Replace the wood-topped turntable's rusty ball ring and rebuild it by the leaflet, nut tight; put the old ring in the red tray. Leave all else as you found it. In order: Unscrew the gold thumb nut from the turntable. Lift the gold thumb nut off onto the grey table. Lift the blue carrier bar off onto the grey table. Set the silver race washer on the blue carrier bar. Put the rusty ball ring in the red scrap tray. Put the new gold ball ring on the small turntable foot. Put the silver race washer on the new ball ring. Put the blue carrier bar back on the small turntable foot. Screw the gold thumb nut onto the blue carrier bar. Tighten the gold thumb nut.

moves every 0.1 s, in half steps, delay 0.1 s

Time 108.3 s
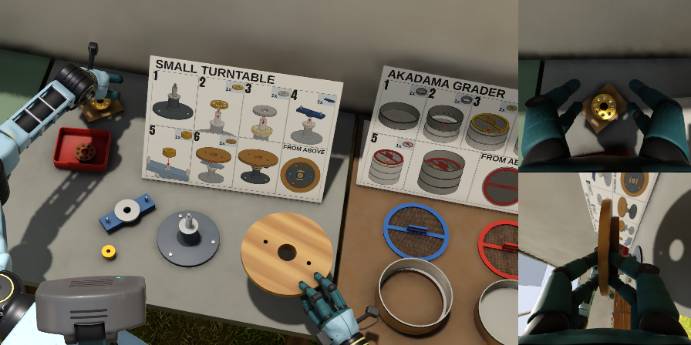C557 R560897436445489583494599509005t519489631i519510630m481510630r481489631e549908326 L442907568513578562598499480065t519541631i519459631m481459631r481541631e399856466

hold
L498500498
hold
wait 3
L498522498
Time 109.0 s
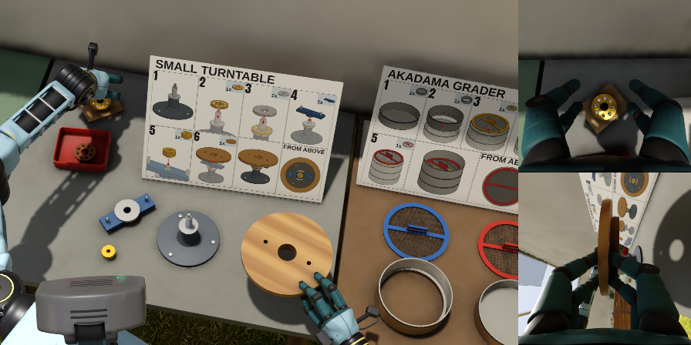C557 R560897437445489583494599509005t519489631i519510630m481510630r481489631e549908326 L442908568513578562598500480065t519541631i519459631m481459631r481541631e399856466

L498546498
L498558498
L500554498
L500536498
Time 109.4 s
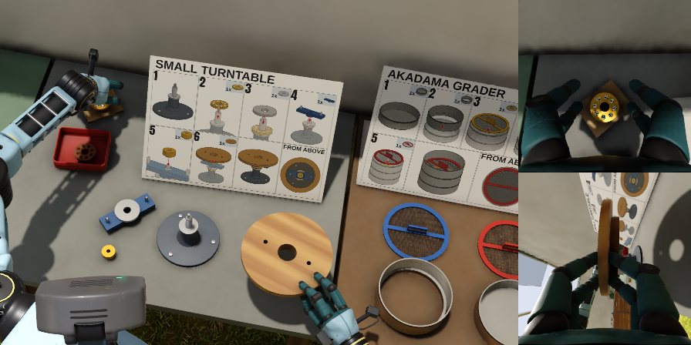C557 R560897437445489583494599509005t519489631i519510630m481510630r481489631e549908326 L442914569513578562598500480065t519541631i519459631m481459631r481541631e400859466

hold
hold
Lt500494500i500505500m500505500r500494500
Lt500488500i500511500m500511500r500488500
